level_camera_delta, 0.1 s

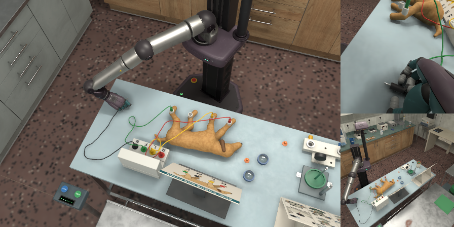R -371 1551 912, 19 94 29, 83 0 -55, 16, tips 17 24 106, 17 68 107, 7 44 74, -10 40 66, -21 39 60. Camera 1547, -6 88 47, 100 7 0

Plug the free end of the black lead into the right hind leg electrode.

R500502500500500500490t500507498i502490497m500500497r500500497l500500497
